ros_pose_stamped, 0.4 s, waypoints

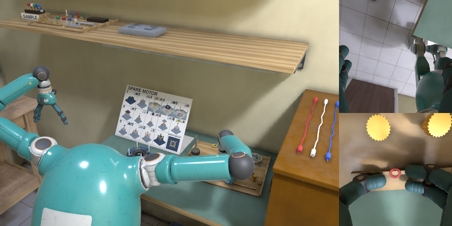R 334 -486 864, 0 -2 -100, -20 -98 2, 24, tips 0 -21 128, 12 20 130, -12 20 131. L 319 342 1095, 0 0 -100, 0 -100 0, 126, tips 0 75 145, 12 -74 147, -12 -74 147. Camera -834 -500 1815, 86 20 -46, 22 -98 0
right_pose: {position: {x: 0.3335, y: -0.4855, z: 0.8642}, orientation: {x: 0.995, y: -0.099, z: 0.000, w: 0.011}}
right_gripper: {position: 0.0235}
right_thumb: {thumb_x: 0.0000, thumb_y: -0.0207, thumb_z: 0.1285}
right_index: {index_x: 0.0115, index_y: 0.0199, index_z: 0.1299}
right_middle: {middle_x: -0.0115, middle_y: 0.0199, middle_z: 0.1307}
left_pose: {position: {x: 0.3191, y: 0.3420, z: 1.0947}, orientation: {x: 1.000, y: 0.000, z: 0.000, w: 0.000}}
left_gripper: {position: 0.1261}
left_thumb: {thumb_x: 0.0000, thumb_y: 0.0751, thumb_z: 0.1454}
left_index: {index_x: 0.0115, index_y: -0.0740, index_z: 0.1466}
left_middle: {middle_x: -0.0115, middle_y: -0.0740, middle_z: 0.1466}

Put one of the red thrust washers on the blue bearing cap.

right_pose: {position: {x: 0.3331, y: -0.4865, z: 0.8652}, orientation: {x: 0.995, y: -0.100, z: -0.001, w: 0.011}}
right_gripper: {position: 0.0215}
right_thumb: {thumb_x: 0.0000, thumb_y: -0.0185, thumb_z: 0.1296}
right_index: {index_x: 0.0115, index_y: 0.0176, index_z: 0.1304}
right_middle: {middle_x: -0.0115, middle_y: 0.0175, middle_z: 0.1307}
left_pose: {position: {x: 0.3198, y: 0.3415, z: 1.0947}, orientation: {x: 1.000, y: 0.000, z: 0.000, w: 0.000}}
